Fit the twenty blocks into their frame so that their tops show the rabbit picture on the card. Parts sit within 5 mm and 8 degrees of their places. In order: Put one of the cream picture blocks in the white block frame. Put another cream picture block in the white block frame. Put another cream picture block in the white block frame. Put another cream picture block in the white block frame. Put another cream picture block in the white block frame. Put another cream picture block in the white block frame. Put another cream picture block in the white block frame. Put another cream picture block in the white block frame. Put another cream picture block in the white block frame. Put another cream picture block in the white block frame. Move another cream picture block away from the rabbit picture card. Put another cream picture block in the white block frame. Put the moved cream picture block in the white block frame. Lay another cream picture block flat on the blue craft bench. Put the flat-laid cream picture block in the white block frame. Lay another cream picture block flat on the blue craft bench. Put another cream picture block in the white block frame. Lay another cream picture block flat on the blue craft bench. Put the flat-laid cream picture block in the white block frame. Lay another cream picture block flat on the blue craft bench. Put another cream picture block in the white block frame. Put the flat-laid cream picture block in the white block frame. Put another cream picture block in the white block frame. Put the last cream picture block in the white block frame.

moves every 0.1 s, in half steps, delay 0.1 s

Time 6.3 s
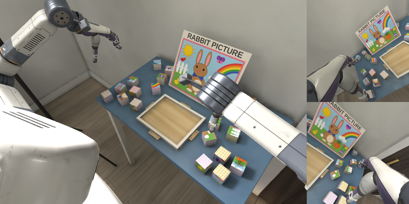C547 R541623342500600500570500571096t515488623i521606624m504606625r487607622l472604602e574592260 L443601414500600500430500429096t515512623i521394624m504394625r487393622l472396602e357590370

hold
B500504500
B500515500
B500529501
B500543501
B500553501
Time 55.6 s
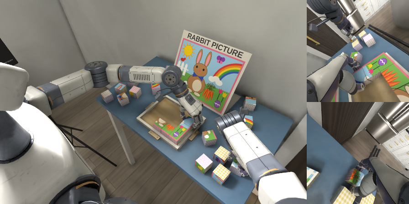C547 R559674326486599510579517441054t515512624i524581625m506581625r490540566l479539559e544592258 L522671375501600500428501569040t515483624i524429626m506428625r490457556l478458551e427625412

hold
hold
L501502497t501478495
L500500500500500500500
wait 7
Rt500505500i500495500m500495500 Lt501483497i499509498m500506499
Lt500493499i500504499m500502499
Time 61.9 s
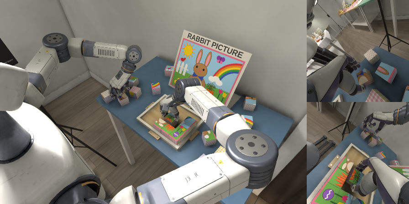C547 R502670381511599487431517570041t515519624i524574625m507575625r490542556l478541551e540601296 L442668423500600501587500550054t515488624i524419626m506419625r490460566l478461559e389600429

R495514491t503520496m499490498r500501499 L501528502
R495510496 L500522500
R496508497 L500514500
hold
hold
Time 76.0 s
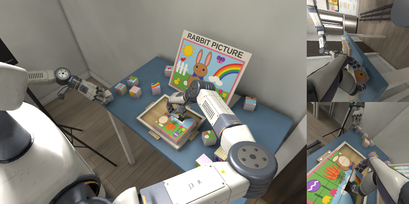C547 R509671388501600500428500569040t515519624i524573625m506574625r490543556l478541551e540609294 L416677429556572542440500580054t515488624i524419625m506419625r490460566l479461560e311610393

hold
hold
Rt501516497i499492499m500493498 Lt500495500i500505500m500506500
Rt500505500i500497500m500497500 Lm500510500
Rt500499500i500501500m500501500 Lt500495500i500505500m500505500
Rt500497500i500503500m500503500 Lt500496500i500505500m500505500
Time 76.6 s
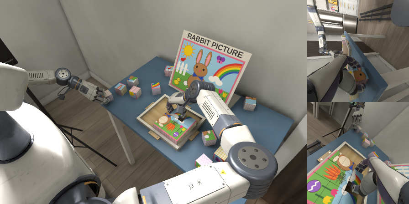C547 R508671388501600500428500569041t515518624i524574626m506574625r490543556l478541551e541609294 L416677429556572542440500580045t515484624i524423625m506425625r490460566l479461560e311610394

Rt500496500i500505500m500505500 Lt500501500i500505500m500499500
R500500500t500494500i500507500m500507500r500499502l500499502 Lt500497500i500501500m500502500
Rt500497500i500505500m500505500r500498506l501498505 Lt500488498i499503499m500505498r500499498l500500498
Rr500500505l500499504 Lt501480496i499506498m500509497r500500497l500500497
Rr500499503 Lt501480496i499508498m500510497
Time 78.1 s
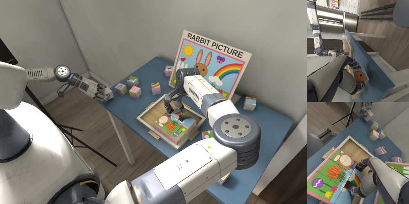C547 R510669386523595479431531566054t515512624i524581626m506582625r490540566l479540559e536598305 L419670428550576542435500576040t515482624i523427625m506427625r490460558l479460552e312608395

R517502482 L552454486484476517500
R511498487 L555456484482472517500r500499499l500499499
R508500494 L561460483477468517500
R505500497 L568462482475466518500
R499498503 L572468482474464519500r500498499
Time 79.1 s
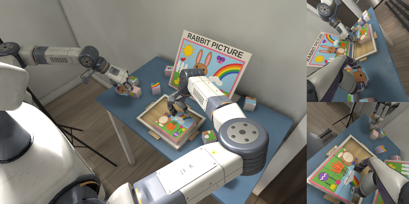C547 R512667384523595479431531566054t515512624i523582626m506582625r490540566l478539560e537597302 L450657419506598518404500529040t515482624i523427625m506427625r490457556l478459551e341600420

R504480495500498500500 L617498472444438505500
R507490492501492502500 L618500471441436500500
R520494478506478506500 L616502470442436492500
R538498462507464510500 L610502473444438489500
R559500441508446516500e524526442 L601504473449440482500
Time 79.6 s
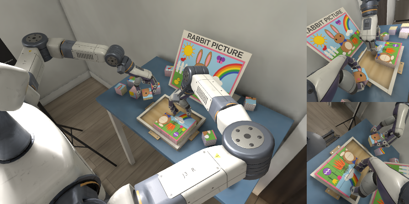C547 R515663381522596483424528559054t515512624i523581626m506582625r490540566l478539560e538597300 L479657410507596472403500477040t515482624i523427625m506427625r490457556l478459551e369597428

R573500428509432522500 L594504473453444480500
R580500424509426525500 L583510474461450478500
R580502424505424527500 L576516478465454476500
R573502432501432524500 L563528482472460477500
R560502443500442521500e498512508 L549538485478468480500
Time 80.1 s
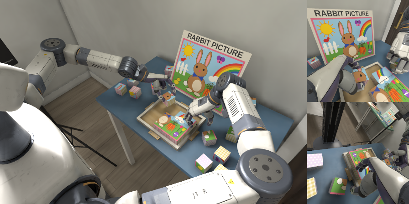C547 R534663363506600500400506504054t515512624i523581626m506582625r490540566l478539560e543606287 L504659403542576450423500436040t515482624i523427625m507427625r490457556l478459551e384609429

R539506463498460513500 L531542490486480487500
R523510479498476508500 L515542494492488493500
R509512491 L504532498
R504510498 L500518500
R500506500499500498500 L500508500
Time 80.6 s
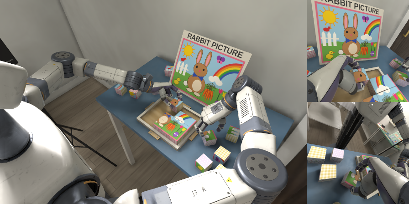C547 R539665358499600500401499484054t515512624i523581626m506582625r490540566l478539560e542608289 L508667401551569449430500429040t515482624i523427625m507427625r490457556l478459551e387620427

hold
hold
hold
R500502500 L503504496
R500504500 L502510492
R502512499 L505516488
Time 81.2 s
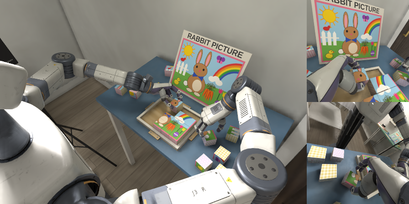C547 R539666358500600500401500484054t515512624i523581626m506582625r490540566l478539560e542608289 L509668401551569450430500429040t515482624i523427625m507427625r490457556l478459551e387621427

R502520499 L505518488t503480496i500509498m499510498
R500526500 L506516490
R500526500 L505514493e511506499
R500522500 L504512495
R500514500e499500498 L504508498
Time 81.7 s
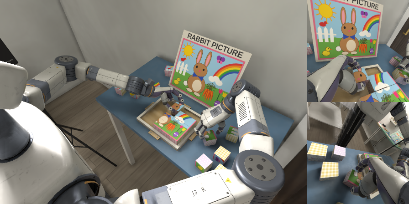C547 R539670357500600500401500484054t515512624i523581626m506582625r490540566l478539560e542611289 L510672398551569449430500429040t516482624i524427625m506427625r490457556l478459551e389624426

hold
hold
hold
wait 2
Rt500505500i500494500m500494500 Lt500485497i499507499m500507498
Ri500490500m500490500 Lt500495500i500502500m500503500
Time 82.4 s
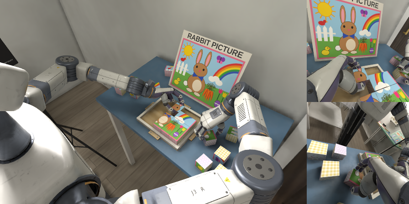C547 R539672357500600500401500484054t515512624i523581626m506582625r490540566l478539560e542611290 L510672398551569450430500429040t516482624i524427625m506427625r490457556l478459551e389625426

Rt500505500i500495500m500495500 L502500499t500501500i500499500m500499500
Rt500504500i500495500m500495500 Lt500503500i500497500m500497500
Rm500498500l501500499 Lt500504500i500495500m500495500
Rt501511499i500494499m500494499r500500498l501501498 Lt500506500i500493500m500492500r500502504l500500503
Rt502518497i499491498m500492497r500500497l501500497 Lt500503500i500495500m500494500r500501504l500501503
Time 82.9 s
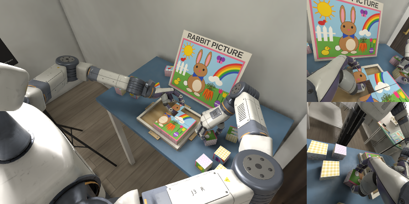C547 R539672357500600500401500484042t515516625i523574626m506574626r490540566l479539560e542611290 L510672398551569449430500429048t516486624i524423625m506423626r490457556l478459551e390625426

Rt502520496i499490498m500491497l501500497 Lt499501500m500497500r500502507l501502506
Rt502522496i499488498m500489497r500500497l501500497 Ll500501503
Rr500500497 Lr500500504l500500503
Rt501521495l500500498 L500500500499500503500r500500502l500500502
Rm499490497r500500497l500500498 L503494501491500509500r500500502
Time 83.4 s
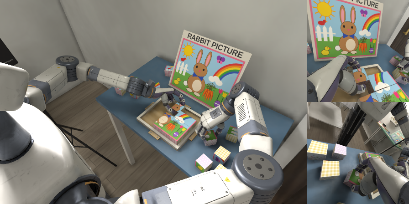C547 R539672357500600500401500484040t515518625i524572626m507573625r490540561l479539555e542611290 L510672398551569449430500429054t515488624i524419625m506419626r490459564l478460557e390624426

Rt501519496i499490498m499491497l500500498 L505486502483500516500
Rt502517497i499491498m499492498r500501497l500501498 L508478502478500523500r500500502l500500501
Rl500501498 L504478500475500525500
Rt502516497r500501498 L495484491483500518500e515454503
Rt501516497r500501498l500501499 L483494482l501501501e495480503
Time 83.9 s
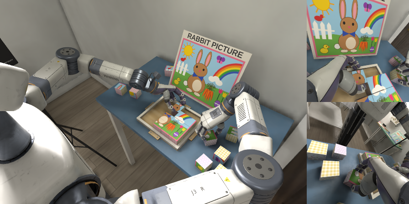C547 R539672357500600500401500484040t515518624i524572626m506573626r490541558l478540552e542611290 L511669398541568439432478430054t515488624i524419625m506419626r490459566l478460559e395612428

R500500500l500501499 L475500475e486494503
R500498500 L475500475e483506502
R500492500500502500500t501517497r500502499l500501499 L478500475e483508502
R498482501500504500500 L485500481e489506501
R489458506500514500500 L491500487
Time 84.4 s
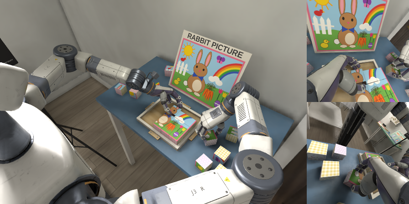C547 R539671357500600500401500485040t515517624i524572626m506572625r490542556l478542551e542610289 L506668392540568438432476430054t515488624i524419625m506419626r490459567l479461560e392613428

R477436512500528500500
R459430522500550500500 L501496502
R445442529500568500500e512470451 L506494508
R436462534500580500500 L506490508
R435482535500582500500 L501488506500502500500
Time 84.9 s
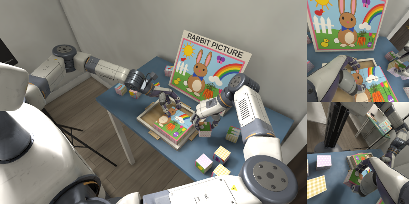C547 R531658362500600499402501522040t515517624i524572626m506572626r490543556l478542550e544603280 L506668392540568438432476431054t515488624i524419625m506419626r490459567l479461560e392612428

R433496536501582502500 L491482516504510503500
R435500535503580501500e503472467 L481478528509518504500
R438500533502576499500e501464477 L471482543514528506500
R444500527502570499500e498460492 L459490551517534507500
R449500527502562499500e495454507 L452494564522542507500
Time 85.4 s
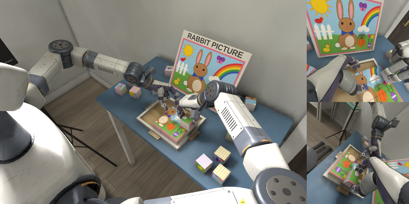C547 R515657370500600499437501578040t515517624i524572626m506572626r490543556l478542550e545597274 L501664398529573438424478439054t515488624i524419625m506419626r490459567l479461560e388605429

R452500525503558501500e491450518 L446496569526548507500
R455498526501554502500e490452528 L441496577530552505500
R458500522501554502500e487458536 L434498580531554504500
R458500522500552500500e486470546 L430498585534558500500
R455500522500554500500 L422498591537564496500
